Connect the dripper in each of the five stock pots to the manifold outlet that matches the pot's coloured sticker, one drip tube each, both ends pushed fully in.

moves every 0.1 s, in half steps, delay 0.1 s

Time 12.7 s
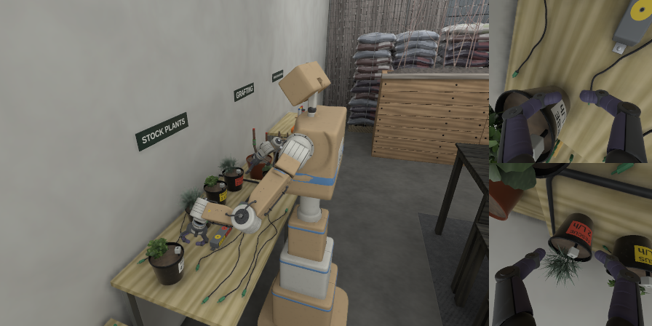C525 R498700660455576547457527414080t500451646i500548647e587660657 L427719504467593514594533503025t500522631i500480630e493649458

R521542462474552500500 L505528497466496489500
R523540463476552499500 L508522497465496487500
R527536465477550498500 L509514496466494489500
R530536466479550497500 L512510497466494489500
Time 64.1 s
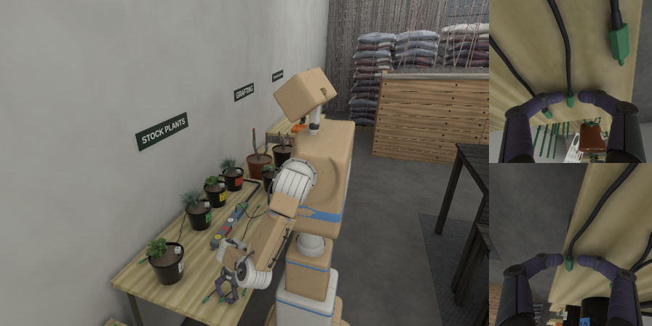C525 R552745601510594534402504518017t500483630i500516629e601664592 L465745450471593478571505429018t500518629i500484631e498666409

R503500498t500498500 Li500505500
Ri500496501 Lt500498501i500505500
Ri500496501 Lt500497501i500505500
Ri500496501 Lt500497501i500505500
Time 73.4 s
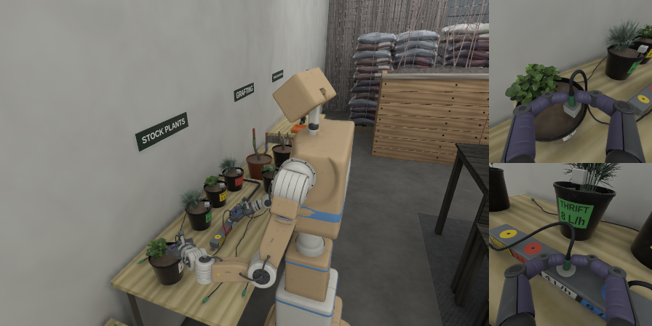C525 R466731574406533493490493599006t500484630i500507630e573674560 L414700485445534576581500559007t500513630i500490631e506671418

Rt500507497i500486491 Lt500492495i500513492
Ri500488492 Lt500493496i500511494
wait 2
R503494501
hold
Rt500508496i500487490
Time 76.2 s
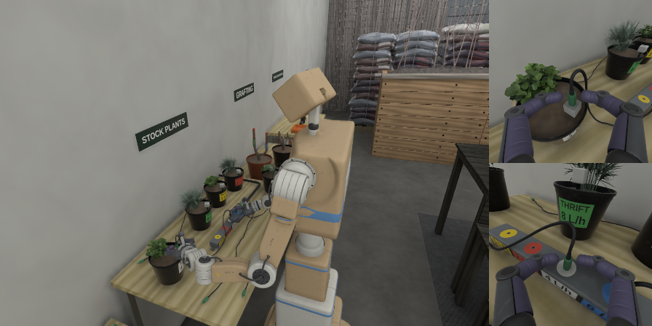C525 R466731574406533492489493599028t500474630i500518630e573674561 L414700485445534576581500559028t500524630i500479631e506671418

Ri500506500 Lt500498500
hold
R509494506 L505494497t500499500
R517492508 L511490491
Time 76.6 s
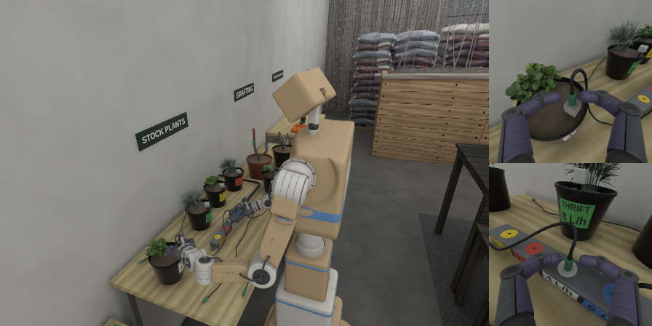C525 R466731573406533492489493599026t500478630i500521630e573674561 L414700485445534576581500559026t500522630i500479630e506671418

R539486508i500504501 L523484473
R568476508 L541476449
R584476507505498497500 L550478441492502503500
R584486507509492489500i500498500 L548492449481508503500
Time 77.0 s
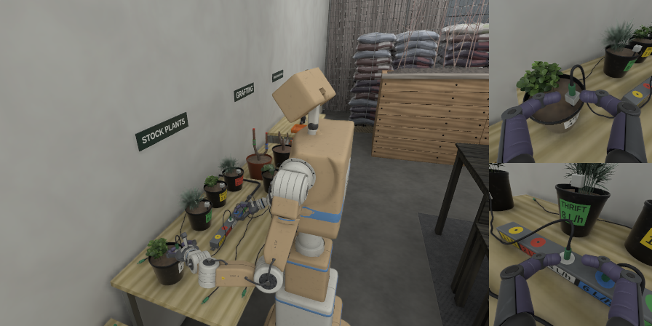C525 R478727575407535493489492599029t500478630i500524631e586675557 L422697476445535576581502558026t500521630i500479630e514671411

R568504508517484479500i500497500 L535516470469514504500
R553522511525480469500 L527538487457518504500
R545530514529478464500i500498500 L526550495448522505500
R542528516530478461500 L526548495446522505500
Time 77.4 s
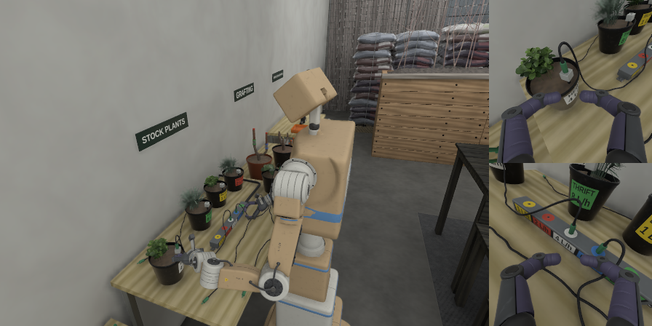C525 R490731577417554488474480594027t500478630i500521631e595674561 L428704472452554569587520545026t500521630i500479630e513669404

R538522521531478460500 L528546491446524505500
R532518522533480459500 L528546491446524505500
R528516525531482460500 L527544490446524505500
R525510531531482460500 L527540487446524502500
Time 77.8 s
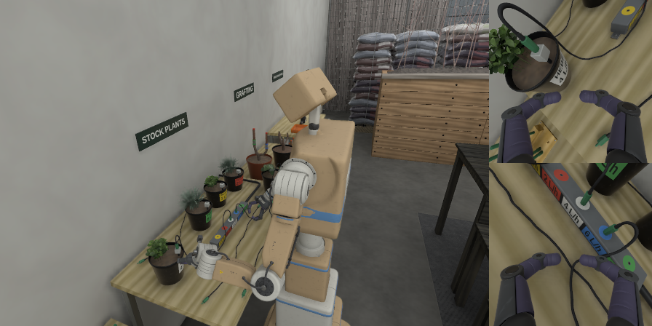C525 R497737582438578493453470583026t500478630i500521631e595673568 L433715469460576550591536518026t500521630i500479630e508668403

R523504535531482460500 L531536485448524501500
R518498538530482459500 L529532483447526499500
R516492539530484459500 L531526482447526499500
R513486542530484459500 L530522480447526496500
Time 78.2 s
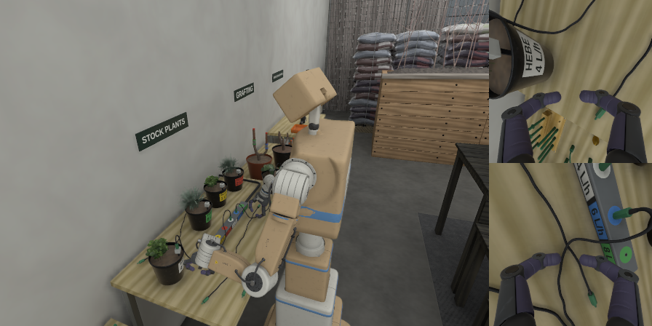C525 R502738589460591503436469570026t500478630i500521631e590673574 L439722465466590528592538490026t500521630i500479630e503666405

R511480543529482460500 L533518478448526494500
R510474544527482458500 L532512476448526494500e488512577
R513468544528482455500 L532506479449528495500e529528603
R514464543526482456500 L533500481452526493500e548530602
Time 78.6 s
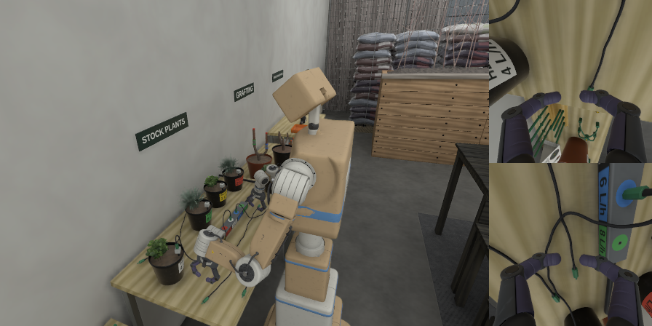C525 R504734599487597520419478555026t500478630i500521631e578671579 L445726460470596499588527460026t500521630i500479630e498667415

R514472539522484461500 L537506480456522491500e534518566
R510490529518488466500 L532518484463516491500e503502519
R508506519513492477500 L521524488475510495500e483494492
R504514509507496488500 L509524492486504497500e475490480
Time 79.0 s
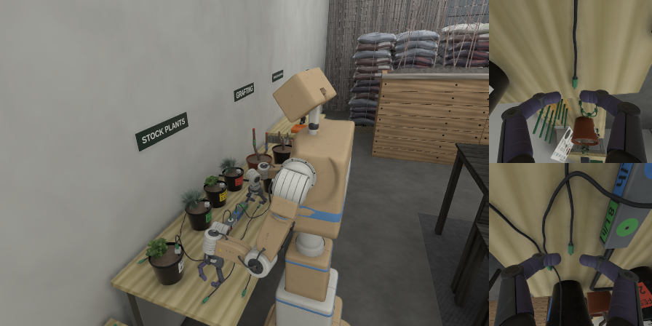C525 R507731607510593536410494543026t500478630i500521631e565667583 L451729455474593475581507441026t500521630i500479630e504671427

R503514501 L504518495e479492483
L503508498500500500500
hold
hold
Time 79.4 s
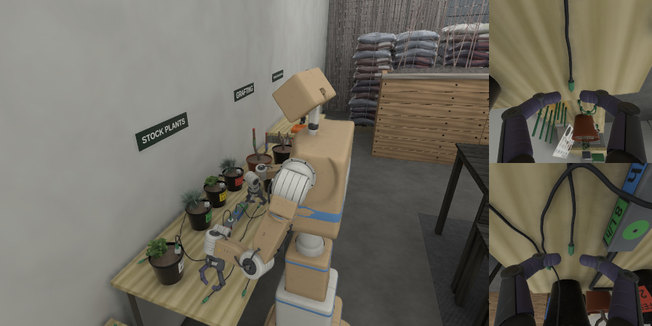C525 R508733608511592536410494542026t500478630i500521631e564666584 L452732455474592472580505441026t500521630i500479630e502670425

hold
hold
hold
L501496497
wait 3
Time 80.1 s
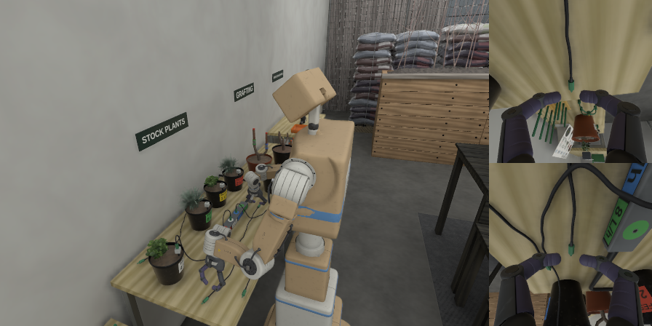C525 R508733608511593536410494542026t500478630i500521631e564666584 L451732455474593473580505441026t500521630i500479630e502670425

R502508503 L499508496
R504520509 L496522491
R504532517500498500500 L490534485e462480465
R506538520 L487540480502500499500
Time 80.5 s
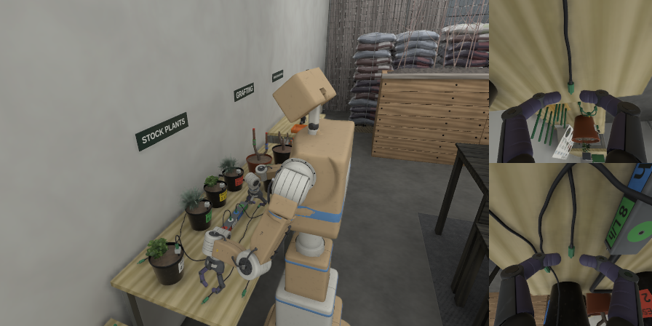C525 R508737610511592536409495542026t500478630i500521631e563665587 L450736453474592472580505441026t500521630i500479630e497667420

R507534522 L487538480
R507526517500500500500 L489528483
R504516507 L496516491
R503510501 L501510497
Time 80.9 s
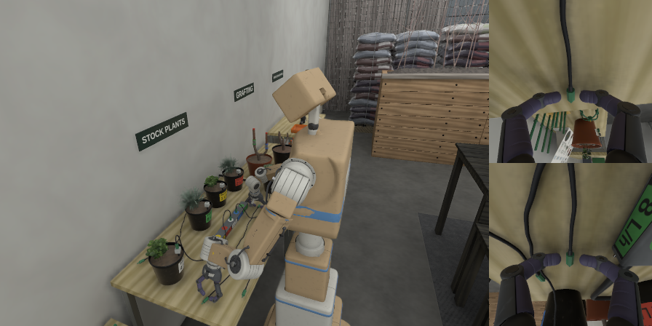C525 R509744613512592536409495542026t500478630i500521631e562663589 L448743450474593473580505441026t500521630i500479630e492664416

R502508499 L502508499
R502504499 L503504501
R502502499
L503500501
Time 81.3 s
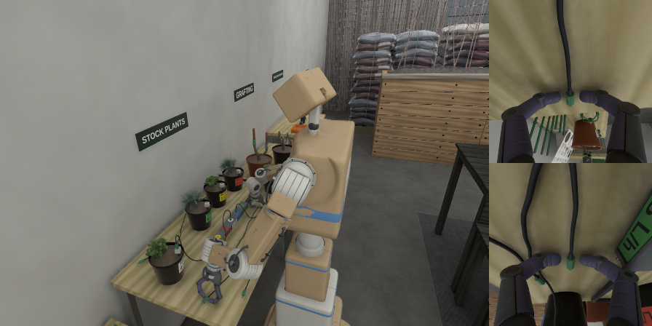C525 R509745613512592536409495542026t500478629i500521631e561663589 L448745450474593473580505441025t500521629i500479630e492664416

Rt500500501
Lt500501501
Rt500504501i500495500 Lt500497501i500505500
hold
Rt500504501i500495500 L504500502t500496501
Rt500503501i500495500 Li500505500
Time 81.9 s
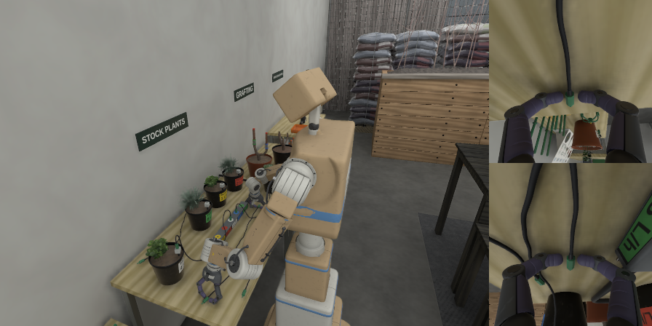C525 R509745613512592536409495542018t500482629i500517631e561663589 L448745450474593473580505441019t500518629i500483630e491664416

Ri500495500 Lt500498501
Rt500503501i500495500 Lt500498500i500505500
Rt500503501i500495500 Lt500502500i500505500
Rt500503501i500495500 Li500505500
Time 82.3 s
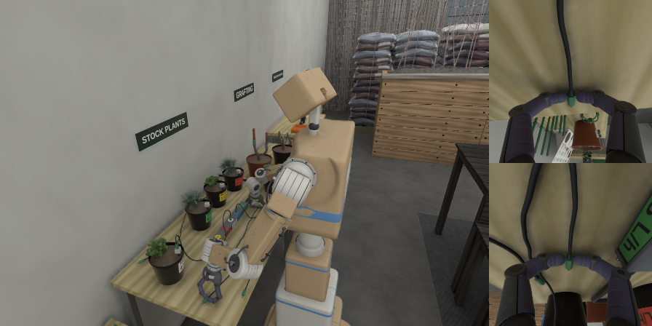C525 R509745613512592536409495542010t500485630i500511631e561663589 L448745450474593473580505441011t500516629i500488630e491664417

Rt500501499i500496497 Lt500503501i500505500
Rt500504497i500492494 Lt500498500i500503498
Rt500507495i500487491 Lt500494499i500506496
Lt500491496i500511492
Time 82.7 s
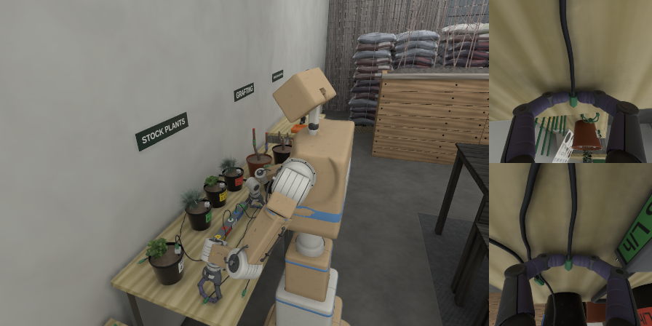C525 R509745613512592536409495542008t500485629i500510630e561663590 L448745450474593473580505441009t500517629i500491630e491664417

Rt500508497i500487493
Lt500492497i500512494
Lt500494498i500509495
L503494501t500493497i500511494
R502494496 L504480502t500492497i500513493
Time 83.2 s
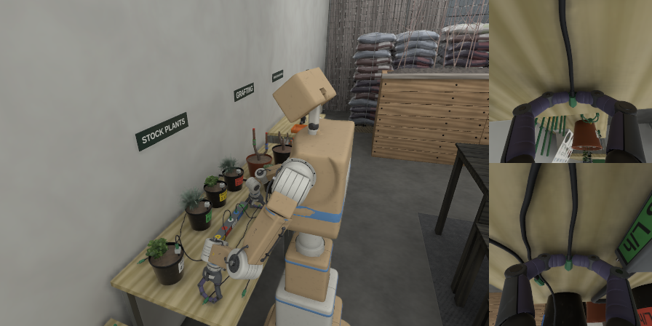C525 R509745613512592536409495542007t500486629i500510630e561663590 L448745450474593473580505441007t500515629i500491630e492664416

R502486496 L509462503t500493497i500510494
R501474494t500506497i500489494 L522446505t500496498i500507496
R500464493t500503499i500493497 L533436502t500495497i500509495
R500462488i500494497 L539434501t500494497i500510494e593542539
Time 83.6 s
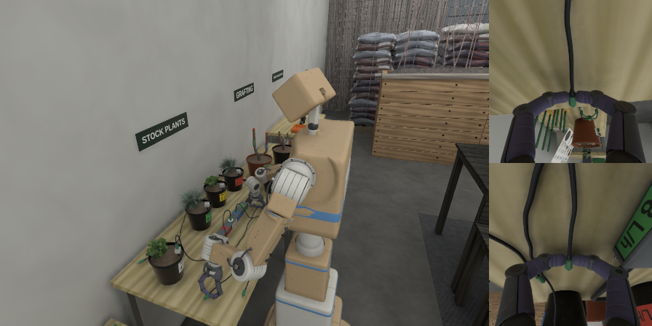C525 R509742613511592536409495542007t500486629i500510630e563664589 L451736451474593474580505441007t500515629i500491630e501669419

R497464485 L543436496t500493496i500512493e597534539
R498464482 L548434492t500492496i500513492e592524538
R498468482 L543438493e573514531
R497476485 L537450495498498501500
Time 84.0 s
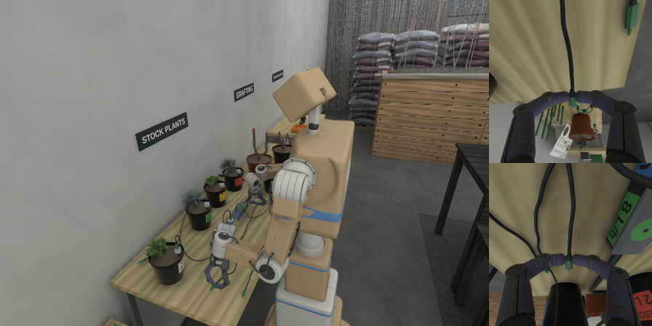C525 R508735610511593536409495542008t500485630i500510631e564666585 L459723451474593474580505441007t500515629i500491630e521675427

R497486492 L525464498
L513480498
Lt500494497i500510494
Lt500496498i500506497
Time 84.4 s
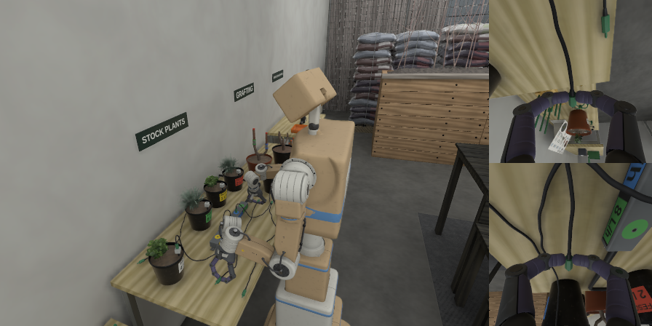C525 R507732608512593536409495542008t500485630i500510631e563666584 L464717450474593473581506441007t500515629i500491630e525675429

Lt500497498
B501498500
Li500506497 B505490499
B511476499
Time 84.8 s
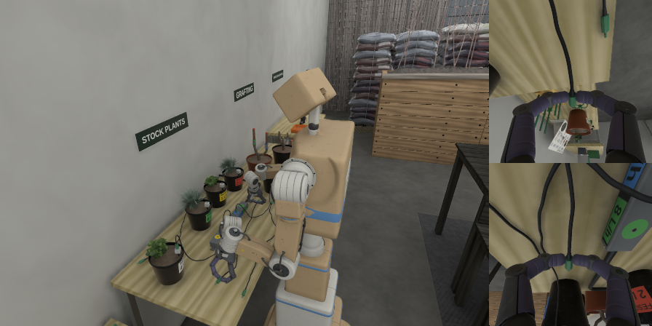C525 R507732609512592536409495542008t500485630i500510631e563666586 L464718451474593473581505441008t500515629i500491630e525675430

L502496506 B517462498
B520454498
R503500505 B521452498
B520455498
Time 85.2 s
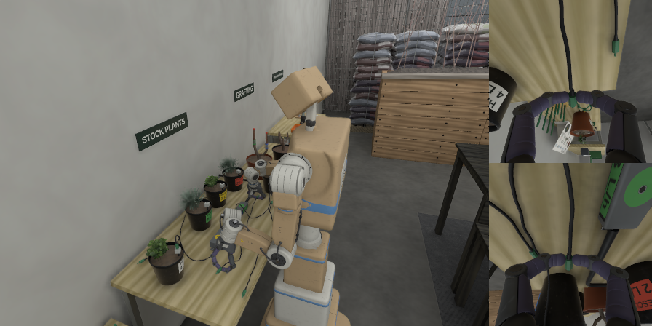C525 R508733624512592536409495542008t500485630i500510631e564666600 L463717467474593473580505441008t500515629i500491630e524675445

B516464498
B509479499
hold
hold
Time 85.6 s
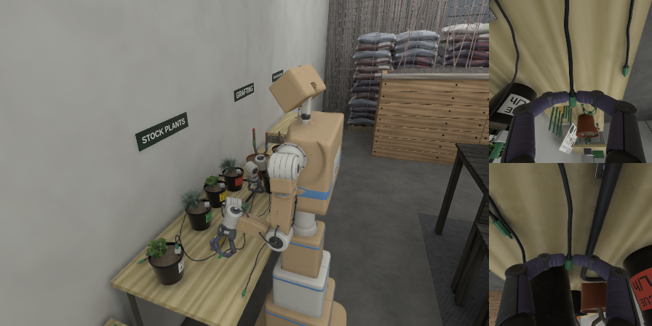C525 R508733642512593536410495543008t500485630i500510631e564666616 L463717484474593473580505440008t500515629i500491630e525675461

hold
hold
hold
R500498500 L501498502
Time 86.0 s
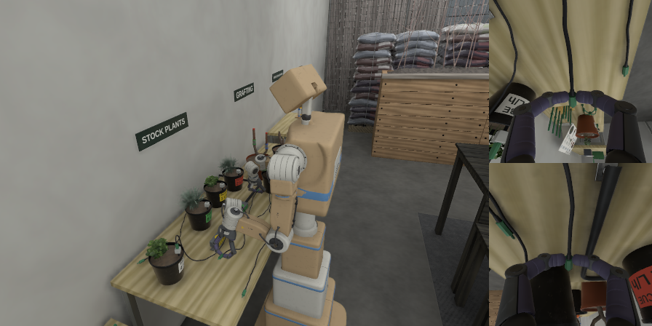C525 R508732641512592536410495543008t500485630i500510631e564666616 L463717483474593473580505440008t500515629i500491630e524675461

L502498496
hold
Rt500504497 Lt500496498
R499498496498502504500t500506496i500491495 L501498504504500502500t500493497i500509495
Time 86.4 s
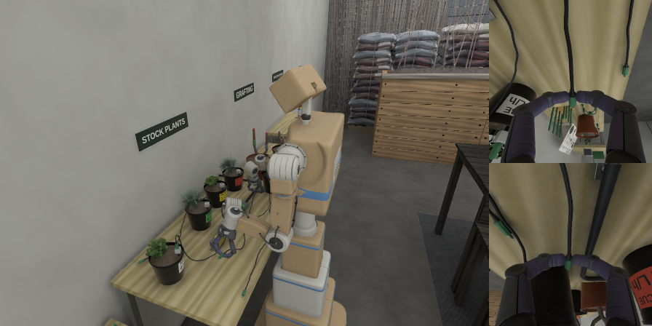C525 R508732640512592536410495543008t500485630i500510631e564666616 L463717483474593473580505440008t500515629i500491630e525675461

R494498494496504508500i500490495 L500498512509498503500i500510495
R484498487490510521500t500507497i500489495 L501496531524496508500t500492496
R474500479483516533500 L500496550539494515500i500511494
R467498472477518541500t500508496i500488494 L496490570550490517500i500512494
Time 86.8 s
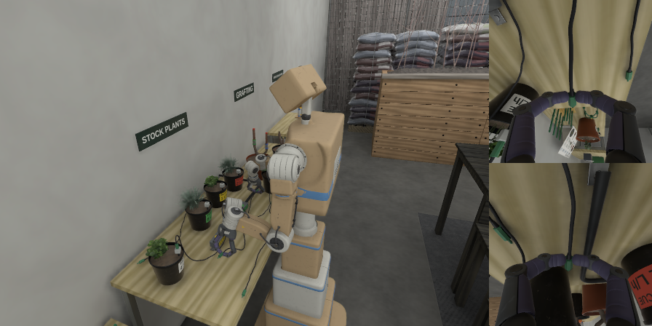C525 R505733638504595531413488548007t500486629i500510631e567668615 L463717488470594484581516443007t500514629i500490631e526675459

R464496471476520544500 L487482583555488514500t500491495i500515492
R464494471475522545500t500509495i500486492 L478476594556484509500t500489494i500517490
R466492470474522544500t500508496i500488493 L471474601558482505500t500488493i500519488
R470488469473520542500t500509495i500486492 L469476602557484499500t500486492i500521486
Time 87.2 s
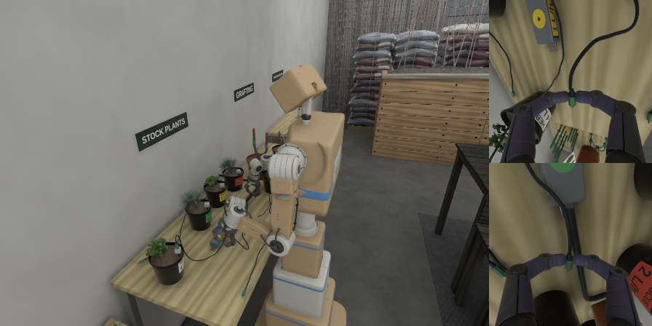C525 R497732632477596515428473564007t500486629i500510631e574671610 L459714507462591516583541463007t500514629i500491631e521675454

R473484470473520542500t500511494i500483490 L468476597554484495500t500485490i500523484e451492487
R475482469471520543500t500512493i500481488 L467472599555482493500e460494505
R476482470470520541500t500513492i500479486e528510470 L467470596554484488500e477498527
R479480471469520540500t500514490i500477483 L466464597555484485500
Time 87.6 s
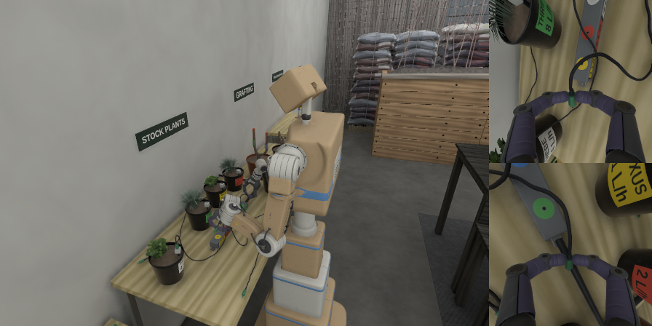C525 R490729626451587501448469579007t500486630i500510631e580674603 L452709529462581544588546491007t500514629i500491631e514674456

R481478472469520540500 L465458595552484485500
R485476469467520541500t500513491i500479485 L465454592553484482500
R486474468467520541500t500514491i500477484 L466452590552486480500
R487470466467520541500 L466450590552486480500
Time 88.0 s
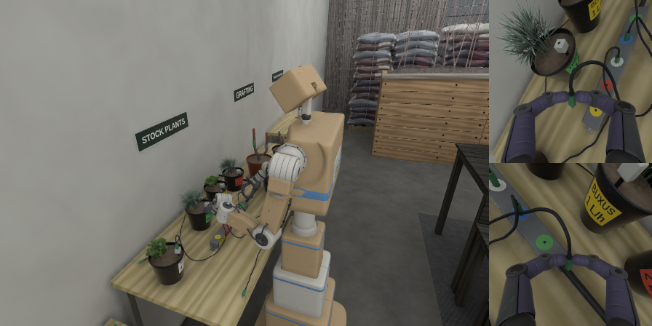C525 R486725620430571493466476591007t500486629i500510631e584675597 L446702547465567565593535513007t500514629i500491631e512673465

R489470464468518538500i500478485 L467448589551486479500
R491478465470518534500 L472454581546488479500
R495488467473516532500t500512492i500480486 L475462574543488481500
R498498475481510522500 L483480550530490487500
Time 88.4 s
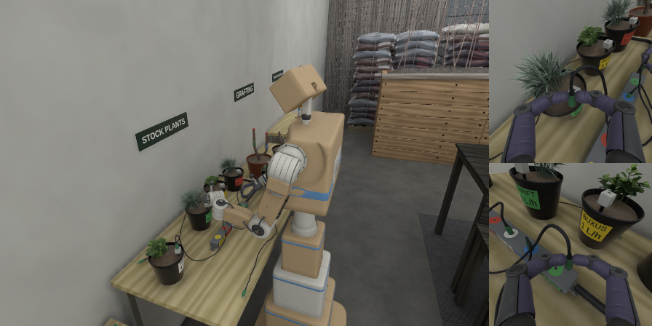C525 R482720613413548490484492598007t500486629i500510631e587675587 L439692566467547582594512531007t500514629i500491631e509670478

R500508486491504511500t500509495i500485491 L492498524514496493500
R501508494498502504500t500506496i500489493 L499506506t500486491i500522485
L502502499t500490493i500517489
Rt500507496 Lt500493496i500511494
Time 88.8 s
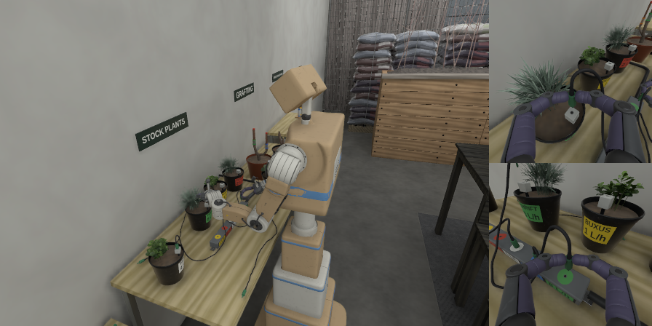C525 R482721610408537491490499599007t500486630i500510631e587675584 L437690574467537587594501535007t500514629i500491631e508668483

R501496497
hold
R501498497 L502498499
R501508494 L499506498503498501500
R500516493499500503500 L499512498506498501500
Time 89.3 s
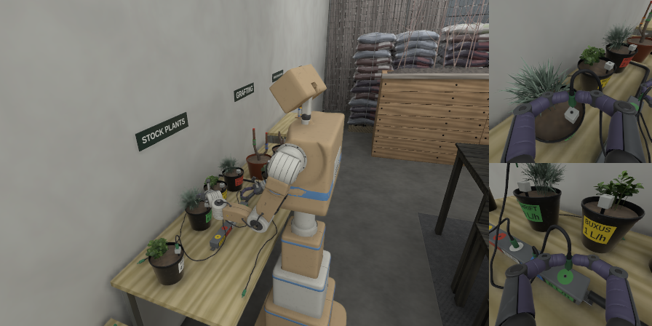C525 R482721610408538491490499599007t500486629i500509631e587675584 L437690574467537587594502535007t500514630i500491631e508669483

R500520493 L498516497506498501500
R500520493 L498516497506500501500
R501518494 L501516497
R501514497 L502514499
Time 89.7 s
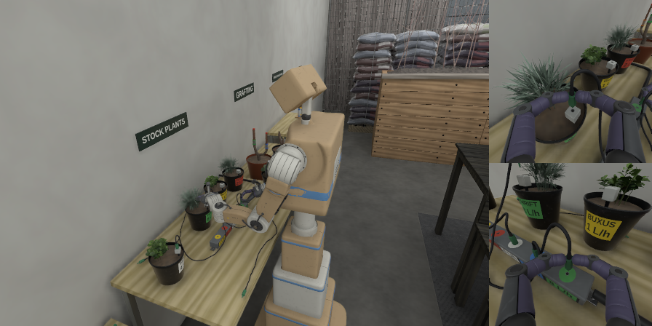C525 R481726609407536491490499599007t500486629i500509631e585675585 L436694574466534588593501536007t500514630i500491631e508669482

R501510497 L502510499
R501508497 L502508499
R502506499 L502506499
R502506499 L502506499
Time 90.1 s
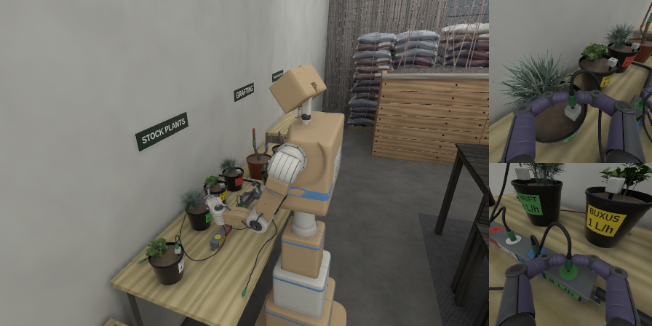C525 R481728609407536491490499599007t500486629i500509631e584675586 L436697574466533588593501536007t500514630i500491631e507668482

hold
Ri500488493
Rt500509495i500486492
Rt500511494i500484490
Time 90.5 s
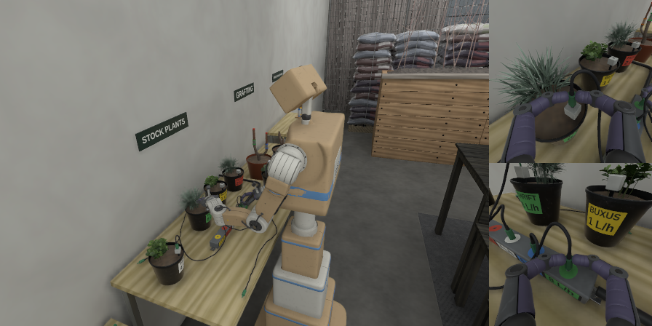C525 R481729609407536491490499599007t500486629i500509631e584675587 L436698574466533588593501536007t500514629i500491631e507668482

R503504498t500513492i500481487 Lt500491495i500513492
R505510497t500514491i500479485 Lt500490494i500516490
R506518498i500477484 Lt500489493i500518489
R506520498t500514491 Lt500487492i500520487
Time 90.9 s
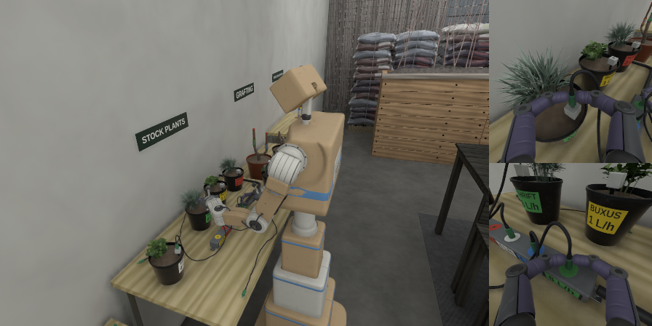C525 R482730609407536491490499599007t500486629i500510631e584675587 L436698574466533588593501536007t500514629i500491631e507668482

R507522500 Lt500485491i500523483
R504516499 Lt500489494i500518488
Lt500493497i500513493
R506508498 Lt500492496i500514492
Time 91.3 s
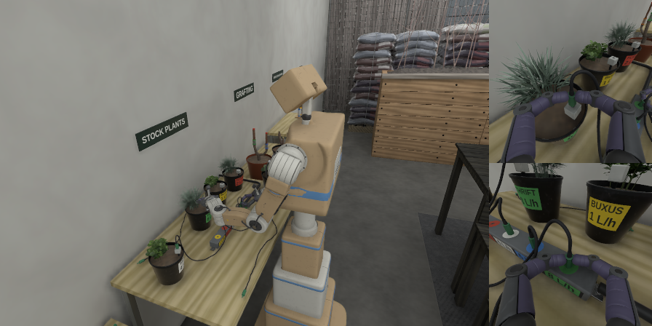C525 R482732609407536491490499599007t500486629i500510631e583675588 L436698574466533588593501536007t500514630i500491631e507668482

Lt500490495i500516490
L502500499t500491495i500515491
R506512498 L503508498t500489494i500517489
L503514498t500488493i500519487
R503504498 L503518498t500486492i500521485
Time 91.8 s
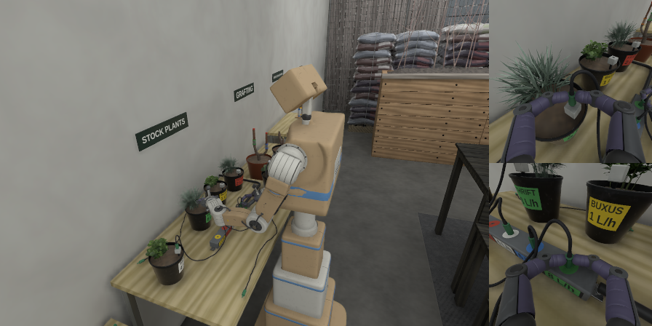C525 R482732609407536491490498599007t500486629i500510631e583675589 L436699573466533588593501536007t500514630i500491631e507668482

R502496499 L502518499t500485491i500523484
Li500524482
R499496498 L502514496t500485490
Rt500513492i500479485 L502508496
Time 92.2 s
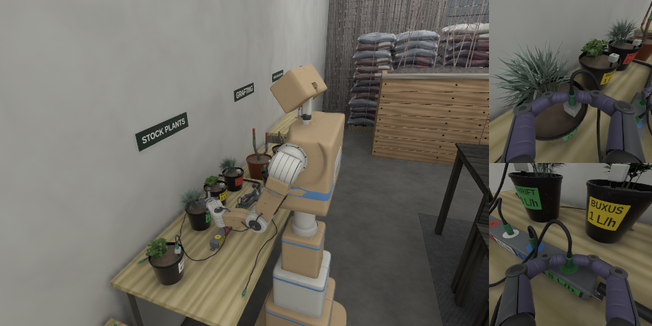C525 R482732609407537491490499599007t500486629i500510631e583675588 L436700574466533588593501536007t500514630i500491631e506668482

Rt500514491i500477483
Rt500511494i500482488
Rt500507496i500487492
Rt500506497i500488493
hold
R499498498
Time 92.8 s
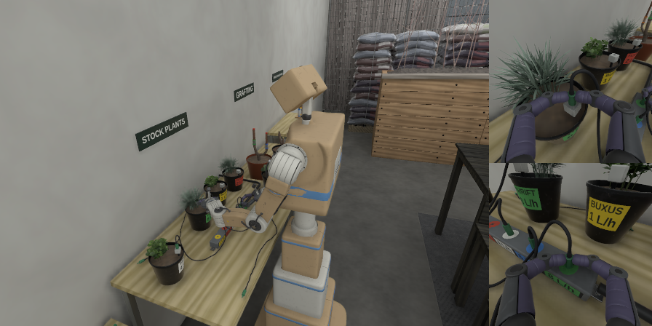C525 R482732609407537491490499599007t500486630i500509631e583675588 L436700574466533588593501536007t500514630i500491631e506668482

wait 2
Rt500509495i500486491
Rt500511494i500483489 L502510496
Rt500512493i500481487
R501496497t500511493i500482488 L501504497
R501494497t500507496i500488492 L500498500
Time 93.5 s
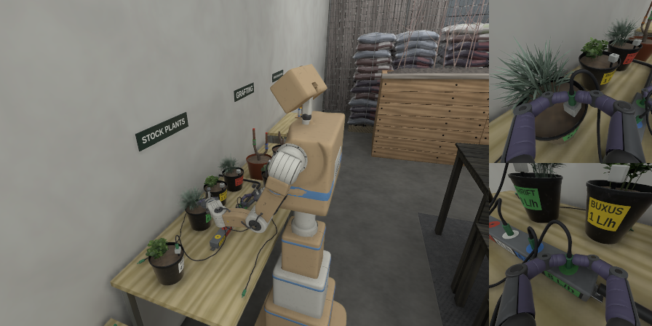C525 R481732609407537491490499599007t500486630i500510631e583675588 L436700574466533588593501536007t500514630i500491631e506668482

Ri500489493 L500496500
Ri500488492 L502494499
Rt500509495i500485491
Rt500510494i500483489 Lt500486492i500522485
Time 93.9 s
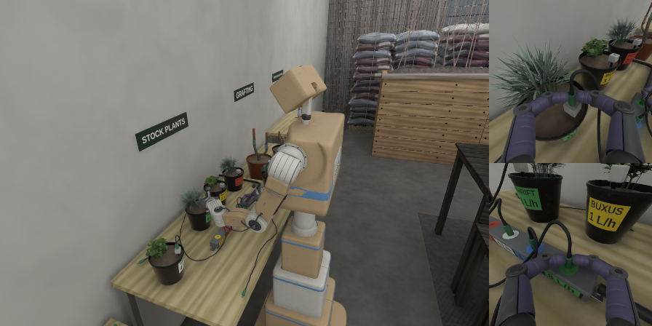C525 R481731609407537491490499599007t500486630i500510631e583675588 L436700574466534588593501536007t500514630i500491631e506668482

Rt500512493i500481487 Lt500488493i500519487
Rt500513492i500479485 Lt500489494i500517489
Rt500514490i500477483 Lt500492496i500514492
R502502499 L501502497
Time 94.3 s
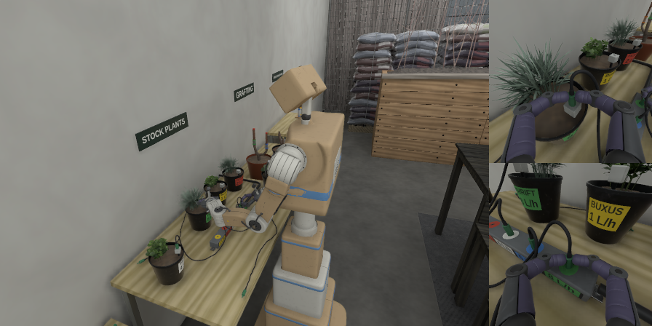C525 R481731609407537491490499599007t500486630i500510631e584675588 L436700574466534588593501536007t500514630i500491631e507668482

R502508499 L501508497t500490494i500516490
Rt500513492i500479485 L501510497t500488493i500518488
Ri500478484 L501508497t500487492i500520486
R502502499t500514491i500477483 L501504497t500486491i500522484
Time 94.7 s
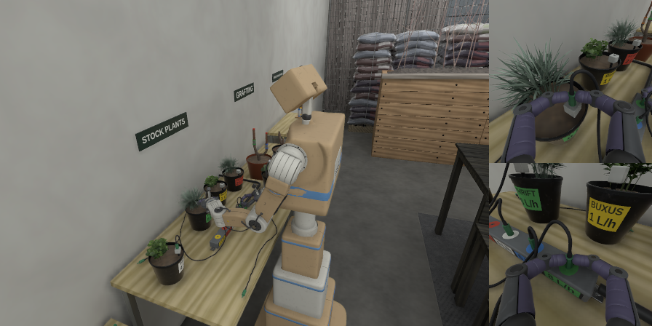C525 R481732609407536491490499599007t500486629i500510631e583675588 L436700574466533588593501536007t500514630i500491631e506668482

R502498499 L501498497t500484490i500524482
R502498499500500500500
hold
hold
